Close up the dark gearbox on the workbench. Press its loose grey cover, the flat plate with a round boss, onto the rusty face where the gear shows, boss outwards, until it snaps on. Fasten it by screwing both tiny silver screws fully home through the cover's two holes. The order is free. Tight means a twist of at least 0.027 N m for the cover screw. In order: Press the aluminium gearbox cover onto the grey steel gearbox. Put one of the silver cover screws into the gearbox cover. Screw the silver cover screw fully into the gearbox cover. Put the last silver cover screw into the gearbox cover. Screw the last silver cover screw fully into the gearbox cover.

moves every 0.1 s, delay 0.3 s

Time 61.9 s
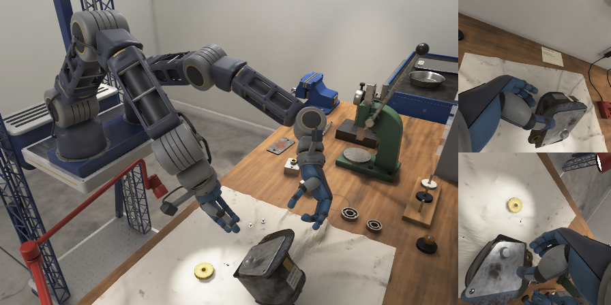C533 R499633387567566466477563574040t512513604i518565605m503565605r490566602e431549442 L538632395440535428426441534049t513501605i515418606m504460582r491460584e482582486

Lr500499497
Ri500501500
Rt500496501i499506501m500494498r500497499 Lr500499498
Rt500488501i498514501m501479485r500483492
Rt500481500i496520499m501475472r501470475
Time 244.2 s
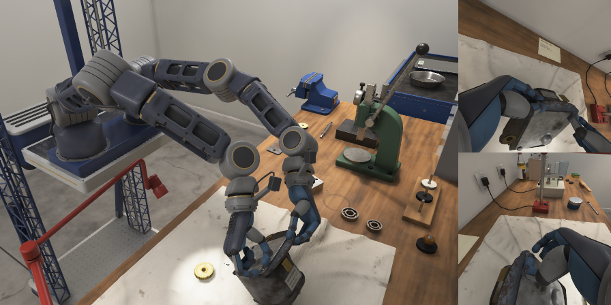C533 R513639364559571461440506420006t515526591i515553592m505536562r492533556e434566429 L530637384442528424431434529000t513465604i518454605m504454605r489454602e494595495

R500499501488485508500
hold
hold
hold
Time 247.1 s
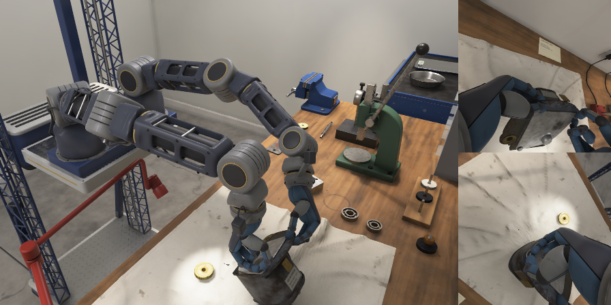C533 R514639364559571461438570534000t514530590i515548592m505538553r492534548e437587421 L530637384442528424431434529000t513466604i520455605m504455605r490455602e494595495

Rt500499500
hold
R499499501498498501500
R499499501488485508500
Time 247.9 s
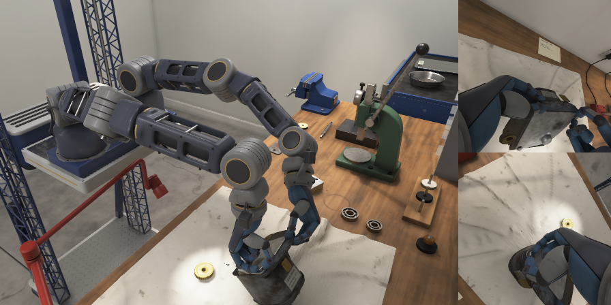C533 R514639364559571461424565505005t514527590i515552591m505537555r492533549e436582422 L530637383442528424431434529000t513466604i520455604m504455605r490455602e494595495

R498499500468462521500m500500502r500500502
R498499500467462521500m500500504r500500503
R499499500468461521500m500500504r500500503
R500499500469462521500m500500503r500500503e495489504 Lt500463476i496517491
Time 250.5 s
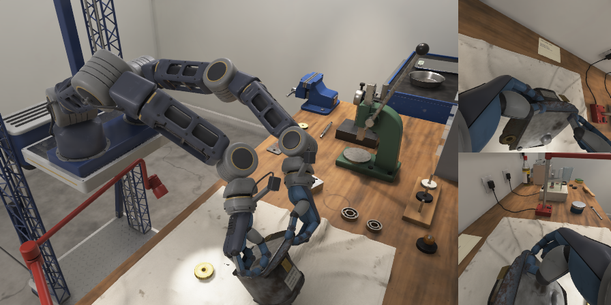C533 R513639364559571461425529440000t515530590i515549591m506536555r492534549e434572426 L530637383442528424431434529000t512466604i517455604m504455605r490455602e494595495

R501498502532538479500r500501499
R500498502523527485500t500503499i501497499
R500499501509511494500t500499500i500501500r500500501
Rt500497500i500503500r500499501
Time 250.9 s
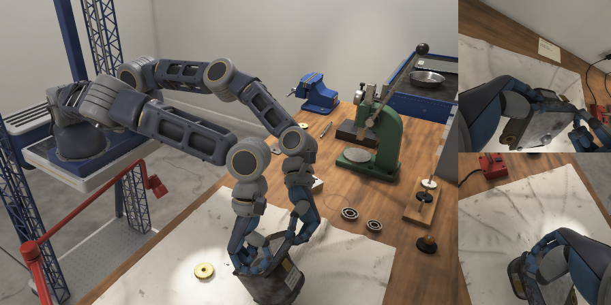C533 R514639364559571461427567512000t515530590i515549591m506537553r492535548e437584422 L530637383442528424431434529000t513466604i517455604m502455605r490455602e494595495

R499499501t499496500
hold
Rt500499500m500500501
R499499500490488506500t500499500i500501500m500499504r500499503
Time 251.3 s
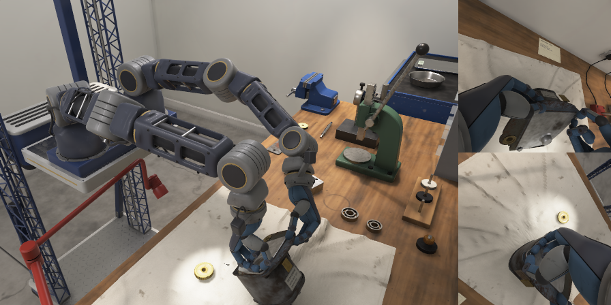C533 R514639364559571461438570534003t516529590i515551592m506537553r492535548e437587421 L530637383442528424431434529000t512466604i517455604m502455605r490455602e494595495

R498499500477472515500m500499506r500499505
R498499501470463520500m500499506
R498500500468462521500m500500504r500500503
R498499500467462521500
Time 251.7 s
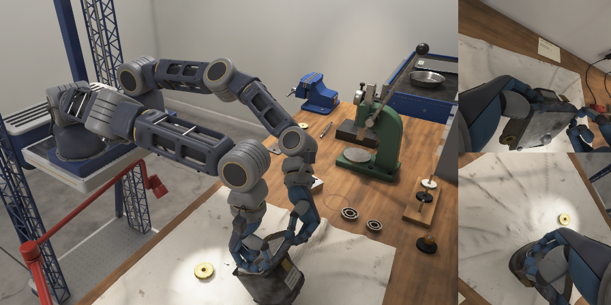C533 R514639364559571461429569518005t515527590i515552592m506537555r492534550e436582422 L530637383442528424431434529000t512466604i517455604m502455605r490455602e494595495

R498499500467461521500t500500501m500500502r500500502e495477509
R499499500468461522500
R499499500468462521500
R499499500469463520500
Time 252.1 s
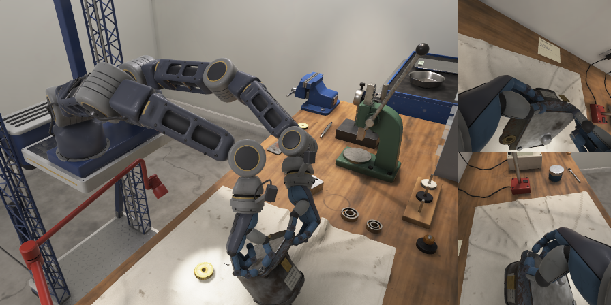C533 R513639364559571461424534445006t515526590i515553592m506536560r492533553e434570426 L530637383441528424431434529000t512466604i517455604m502455605r490455602e494595495

R499499500471465519500m500501501
R500499501477472515500e501494504
R500499501488486507500
hold
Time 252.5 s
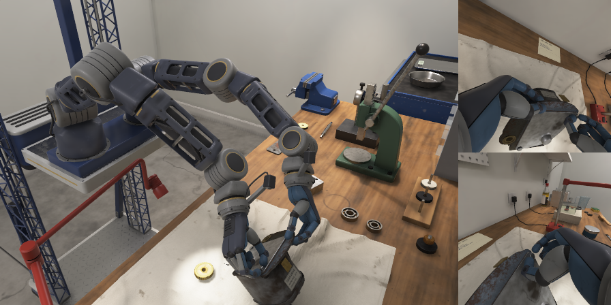C533 R513639363559571461466478409006t515526591i515553592m506536562r492533555e433564430 L530637383441528424431434529000t512466604i517455604m502455605r490455602e494595495

R500499500500500500500
Rt499504500i500495500
hold
Rt500504500i500495500
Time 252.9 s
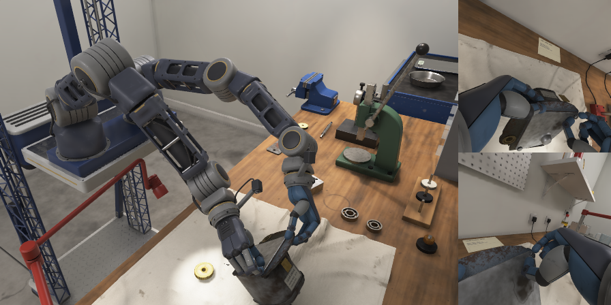C533 R513639364559571461486462409006t515526591i515553592m506537562r492533555e433563430 L530637383442528424431434529000t512466604i517455604m502455605r490455602e494595495

Rt500501500i500495500
Rt500500499i500499499
Rt501503498i501496498m500500499r500501499
Rt501506496i501494496m500500497r500500498
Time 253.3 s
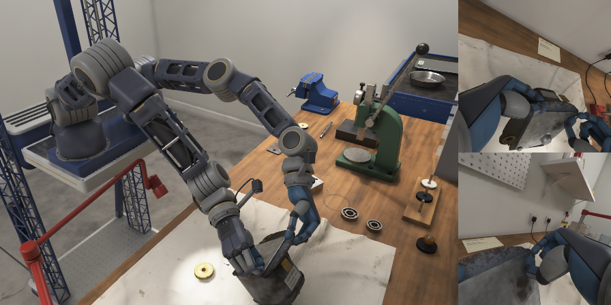C533 R513639363559571461486462409001t514529591i515548592m506537562r492533555e433563430 L530637383442528424431434529000t512466604i517455604m502455605r490455602e494595495

Rt501507496i501493496r500500497
R500499501506507496500t501507497i502492496m500500497e498503497
R499499501518522488500m500500497r500500498e496508491
R499499501527533482500r500500498
R499499501531538479500m500500497r500500498
R500499501532539478500r500500498e504518491
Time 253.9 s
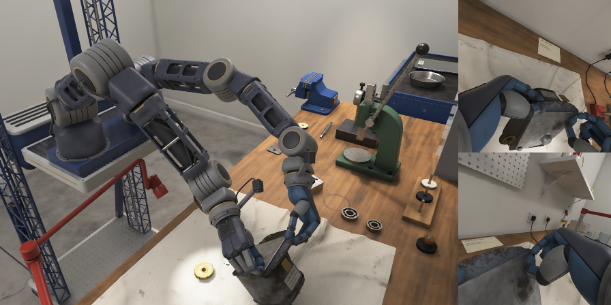C533 R514639363559571461477469408000t515530590i516548591m506537559r492534552e432564429 L530637383442528424431434529000t513466604i517455604m502455605r490455602e494595495

R500499501533539478500
R499499501533539479500m500500498r500501498
R500498502533539479500
R500498501533539478500
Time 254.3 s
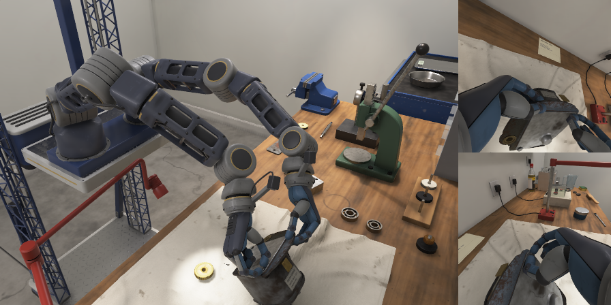C533 R514639364559571461428524435000t514530590i517548592m506537556r492534550e434571425 L530637383442528424431434529000t513466604i517455604m502455605r490455602e494595495

R500498501532539478500i500492495m500501498r500501499
R500498501527533482500t501504498i500495497m500500499
R500499501515517491500t500501500i500499500m500500501r500500501
Rt500498500i501502500r500499501
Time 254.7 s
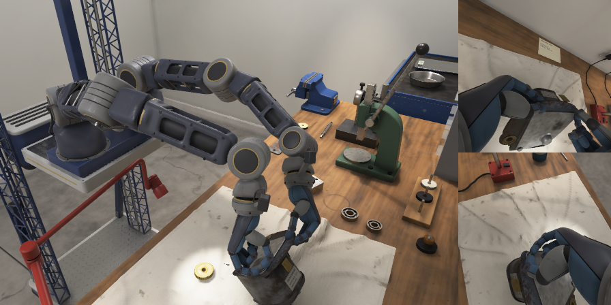C533 R514639364559571461425566505000t515530590i517548592m506537554r492535548e436583422 L530637383442528424431434529000t513466604i517455604m502455605r490455602e494595495

Rt500496500i501504500m500500501
R499499501499500500500
Rt500498500i500502500
Ri499502500m500500501
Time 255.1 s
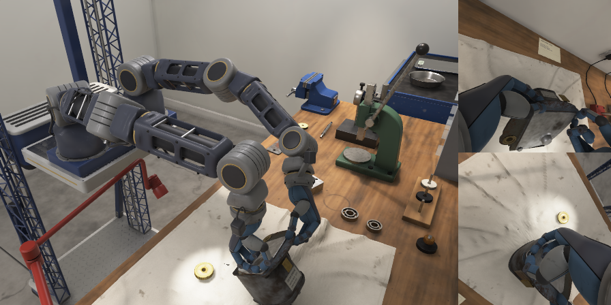C533 R514639364559571462437570534001t515530590i517550592m506537555r492534549e438587421 L530637383442528424431434529000t513466604i517455604m502455605r490455602e494595495

Rm500499504r500500503
R499499500495494503500i499501500
R499499500482479511500
R498499501471466519500
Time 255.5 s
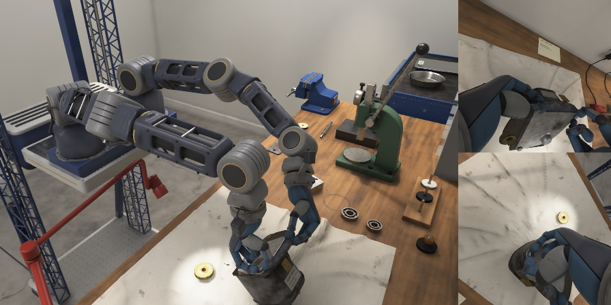C533 R514639364559571461438570534006t515527590i517553592m506537556r492534549e437587421 L530637383442528424431434529000t512466604i517455604m502455605r490455602e494595495

R497499501468462521500
R498499500468461521500t500499500i499500500m500500501r500500502
R498499499468461521500m500500502r500500503
R499499500468462521500m500500503
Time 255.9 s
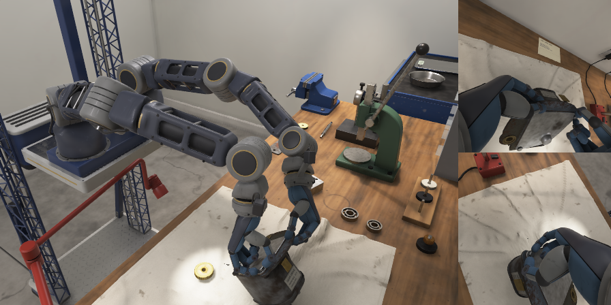C533 R514639364559571461420555478005t515527590i516553592m506536559r492534552e435577423 L530637383441528424431434529000t512466604i517455604m502455605r490455602e494595495

R499499500468462521500i499500500e497482510
R499499500468462521500r500500501
R499499500469463520500
R501499501473467517500m500500501e501493506 Lt501462476i499518491m503510495r501507496
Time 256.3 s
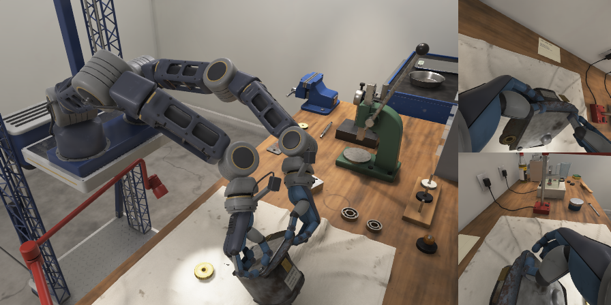C533 R513639364559571461442505419006t515526590i515553592m506536561r492534555e433567428 L530637383441528424431434529000t512466604i517455604m502455605r490455602e494595495

R500500501484481510500
hold
R500498500499499500500 Lm499508496
hold
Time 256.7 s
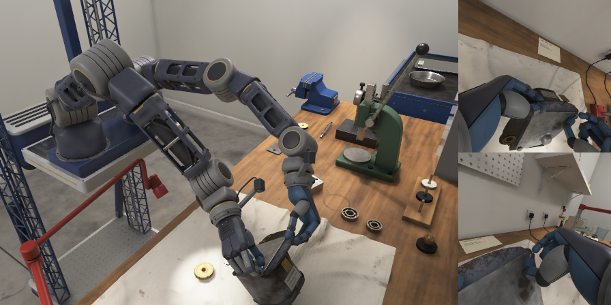C533 R513640364559571462486462408006t515526590i515553592m506536562r492534555e433563430 L530637383441528424431434529000t513466604i518455604m505455605r490455602e494595495

hold
hold
hold
R498498500
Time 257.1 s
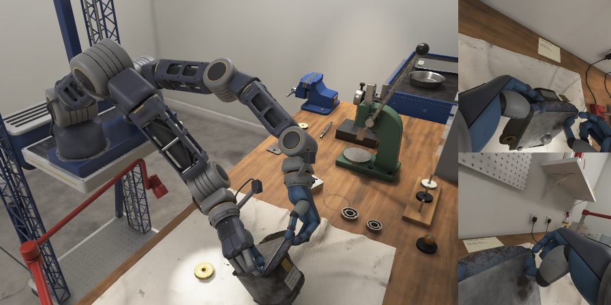C533 R513639364559571462487462409006t515526590i515553592m506536562r492534555e433563430 L530637383442528424431434529000t512466604i518455604m504455605r490455602e494595495

Rt500504501i501495500
hold
Rt500504500i501495500
Rt500503500i501495500
R499499500t500498499i500499499
Rt500501498i500497498m500500499
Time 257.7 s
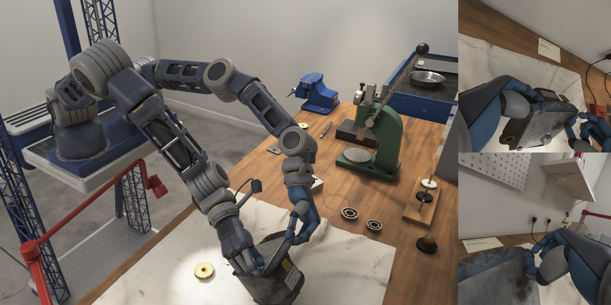C533 R513639363559571462487462409002t515529591i515549592m506536562r492534555e432563430 L530637383442528424431434529000t512466604i518455604m504455605r490455602e494595495

Rt501505497i501494496m500500497r500500497
Rt501508496i501493496
R499499501502503499500t501507497m500500497
R499499501513516491500t501508497i501492496m500500497r500500498e497506493
R499499501524530483500r500500498e497511489 Lt502462475m500509495r501506497
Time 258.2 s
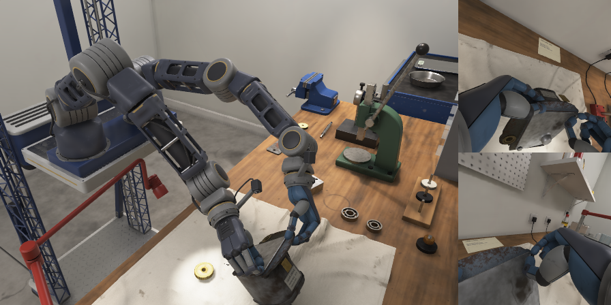C533 R513639363559571461486462409001t515529590i516547591m506536561r492534554e432563430 L530637383442528424431434529000t512466604i518455604m504455605r490455602e494595495

R499499501531537480500m500500497r500500498
R500500501532538479500r500500498
R500499501532539479500
R500499501533539479500m500500498r500500498
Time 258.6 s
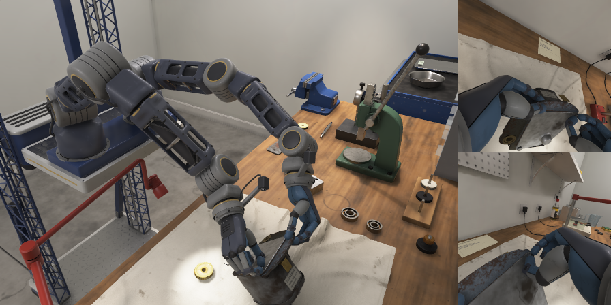C533 R513639363559571461454489412000t515529590i515547592m506536557r492534551e432566427 L530637383442528424431434529000t512466604i518455605m504455605r490455602e494595495

R500499501533539478500
R500499501532539478500
R501499501532539479500m500501498r500501499
R501498501531537480500t500506497i501493496m500501499
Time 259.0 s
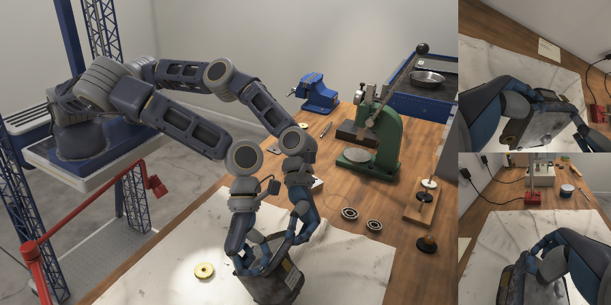C533 R513639364559571461420544460000t515529590i515548592m506536555r492534549e434575424 L530637383442528424431434529000t513466604i518455605m504455605r490455602e494595495

R500499501520524486500t500502499i501497499
R499499501507509495500t500499500i500501500m500499501r500499501
Rt500497500i500503500
Rt500495500i499504500
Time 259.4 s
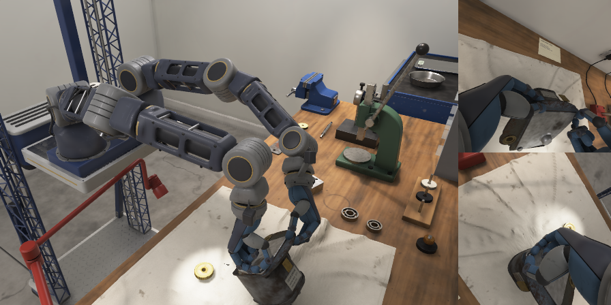C533 R514639364559571462435570530001t515529590i515548592m506537553r492535548e437586421 L530637383442528424431434529000t513466604i518455605m504455605r490455602e494595495

Rt500497500
Ri500503500m500500502r500500501
Rm500500505r500500504
R499499500498498501500r500500505
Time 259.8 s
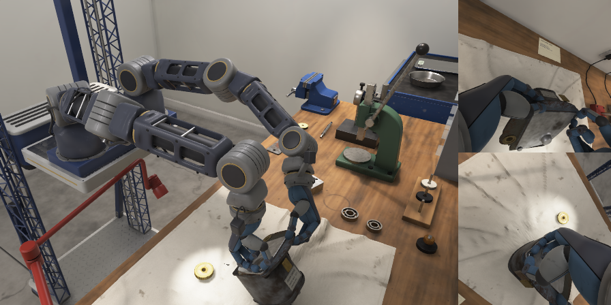C533 R514639364559571462437570534005t515526590i515551592m506536554r492534549e437587421 L530637383442528424431434529000t513466604i518455605m504455605r490455602e494595495

R499499500487485508500m499500505r500500505
R498499501475470516500m499500504
R498499501469463520500
R498499500468462521500
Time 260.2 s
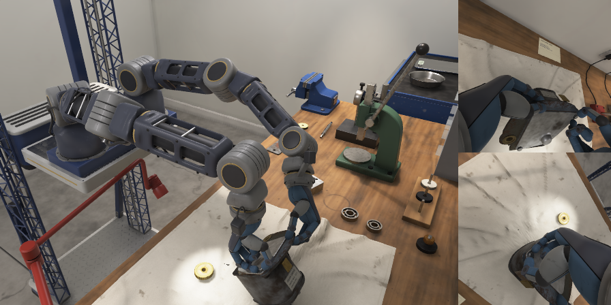C533 R514639364559571461434570529006t515526590i515553592m506536559r492534553e437585422 L530637383442528424431434529000t513466604i518455605m504455605r490455602e494595495

R498499500468462521500e494476508
R498499500468461521500r500500501
R498499500468461521500 Lt503462475r500505497
R499499500468462521500
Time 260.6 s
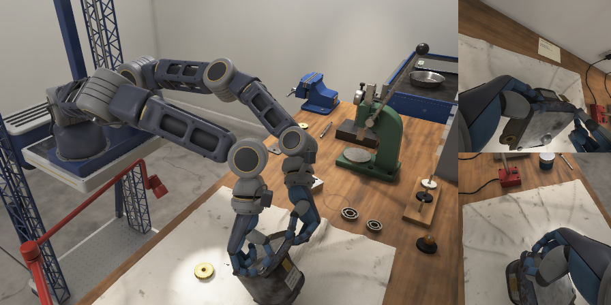C533 R513639364559571461420544458006t515526590i515553592m505536562r492534555e434572425 L530637383442528424431434529000t513466604i518455605m504455605r490455602e494595495

R500499500468462521500e497489505
R500499500469464520500e499493504
R500499500480476513500e502495505
R500499501492490505500
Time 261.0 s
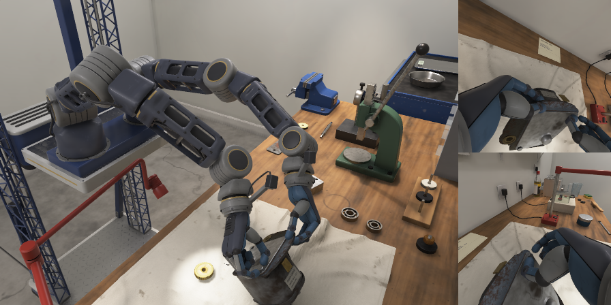C533 R513639364559571461456489411006t515526590i515553592m505536562r492534556e432565429 L530637383442528424431434529000t513466604i518455605m504455605r489454601e494595495

hold
R499498500t500503500i500496499
Rt499504500i500494499
Ri500495500
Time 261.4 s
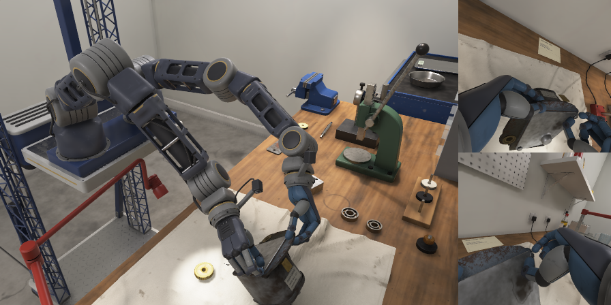C533 R513639364559571461487461409006t515526590i515553592m505536562r492534556e432563430 L530637383442528424431434529000t513466604i518455605m504455605r489454601e494595495

Rt500503500i501495500
Rt500502500i500499500
Rt500500499i500498498
R499499500501501499500t500502498i500496497m500501499r500500498
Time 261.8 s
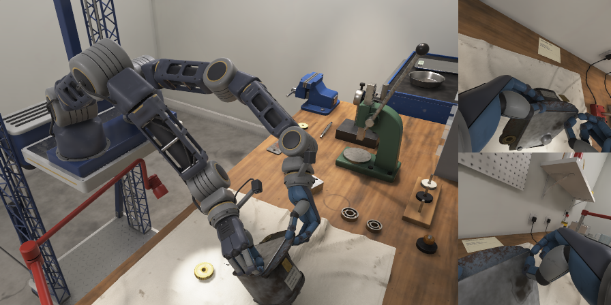C533 R513639363559571461486461409001t514529590i515548592m505536562r492534556e432563430 L530637383442528424431434529000t513466604i518455605m504455605r489454601e494595495

R499499500509510494500m500500498
R499500501519522488500t501503499i501495499m500500497r500500497
R500499501524529484500t501504499i501495499
R500499502525531483500t501505498i501495498m500500497r500500498
R500500502525531483500t501507497i501494497r500500498
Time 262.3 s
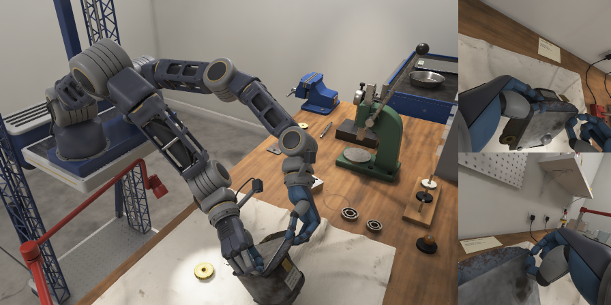C533 R513639363559571462474472408001t514529590i515547591m505536560r492534554e434563431 L530637383442528424431434529000t513466604i518455605m504455605r489454601e494595495

R500500501525530483500t501508496i501493496m500500497r500500498
R501499501526530483500
R501499501525530484500t501509496i501492496m500500498r500500498
R500499501517520489500
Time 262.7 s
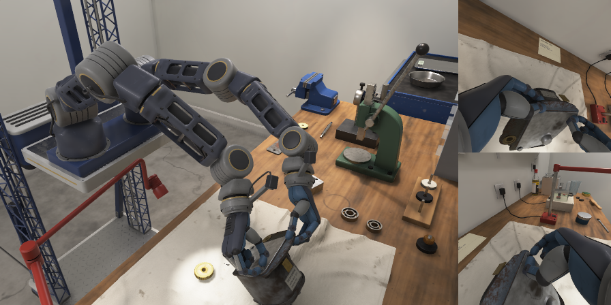C533 R513639364559571461433516428000t514528590i516547592m505536557r492534551e435567429 L530637383442528424431434529000t513466604i518455605m504455605r489454601e494595495

R500499501507508496500m500501498r500500498 Lt504462475i498519490r501504498
hold
hold
Rt501507497i501493496m500501499r500501499
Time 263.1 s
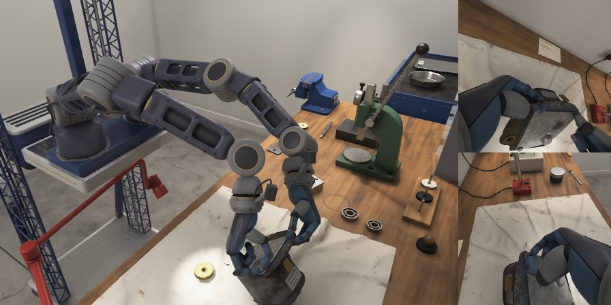C533 R513639364559571462420547464000t514529590i515547592m505536555r492534549e436573426 L530637383442528424431434529000t513466604i518455605m504455605r489454601e494595495

Rt501503499i501497499m501500500
Rt500499500i500501500m500500501r500500501 L495506499
Rt500497500i500503500m500499501r500499501
Rt500495500i499505500
Rt500497500
Ri499504500m500500501r500500501
Rm500500504r500500504
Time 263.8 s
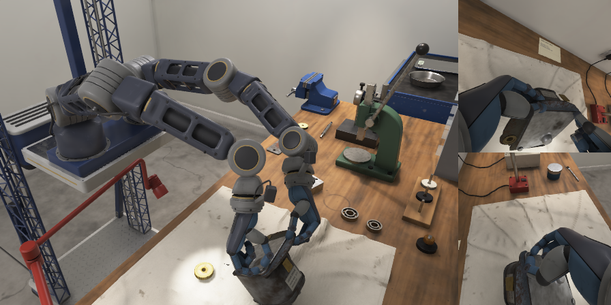C533 R513639364559571462419547464003t514528590i515549592m505537554r492534549e436573426 L530638383442528424431434529000t513466604i519455605m504455605r490454601e494595495

Rm500500505
R499499500498498501500m500500505r500500505
R499499500497496502500m500500504
R500499500t500501500m500500502
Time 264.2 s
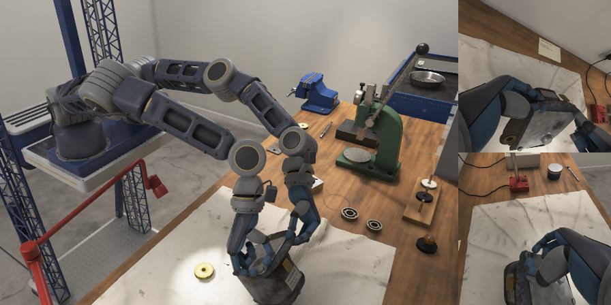C533 R514639364559571461419547464007t514525590i515553592m505537558r492534552e436573426 L530637383442528424431434529000t513466604i519455605m504455605r490454601e494595495

R500499500499499500500m500500502
hold
hold
hold
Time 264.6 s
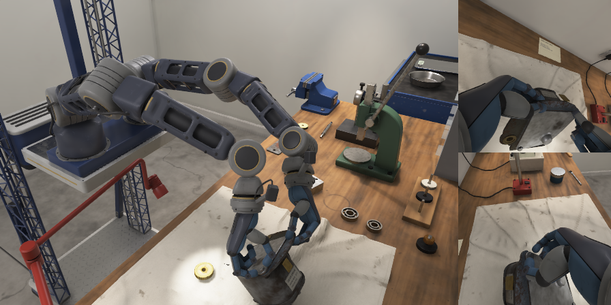C533 R514640364559571462420544460007t514526590i515554592m505536561r492534555e436573426 L530637383442528424431434529000t513466604i519455605m504455605r490454601e494595495

Rt500503500i501494499
R500499500
Rt500503500
Rt500503500i500497500 Lm500510495r500503499
Rt500499499i500499499
R499499501t501502498i501497498m500500499r500500499
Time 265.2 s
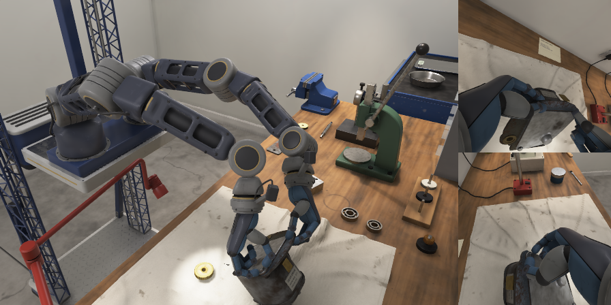C533 R514639364559571461420544460002t514528590i515550592m505536562r492534555e436573426 L530637383442528424431434529000t513466604i519455605m504455605r490454601e494595495

Rt501501498m500500498r500500498
Rt501503499i501496499m500500497
Rr500500498
Rt500504499i500495498m500500497r500500498
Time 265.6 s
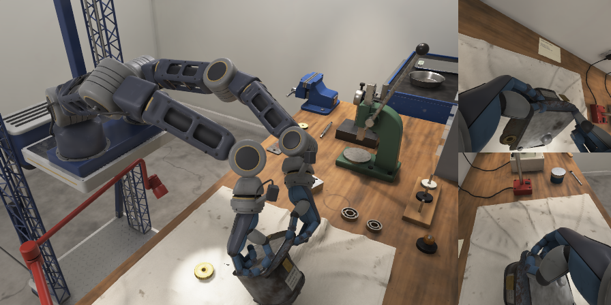C533 R514639364559571462420544460001t515529589i516548591m505536561r492534554e436573426 L530637383442528424431434529000t513466604i519455605m501455605r490454602e494595495

Rt500505498i500494497r500500498 Lt503462475i497519489m503511494r501504499
Rt501508496i501493496m500500501r500500501
Rt501500499i501501499m500500503r500500503
Rt500496500i501505500m500500504 Lm499509495r500504498
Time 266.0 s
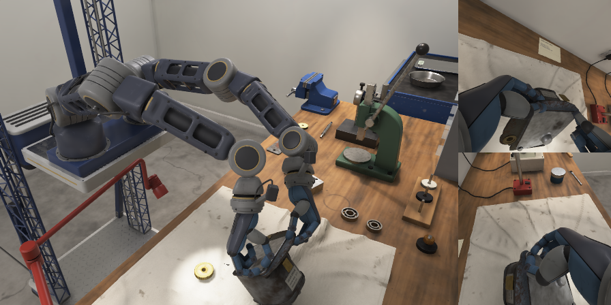C533 R514639364559571461420544460000t515529590i515548591m505536558r492534552e436572426 L530638383442528424431434529000t513466604i519455605m502455605r490454602e494595495

Rt498496500i503504500r500500503
Rt494497500i505502500m500501503 L496506499
Rt492500500i507499500r500500502
Rt492502500i506497500r500500502
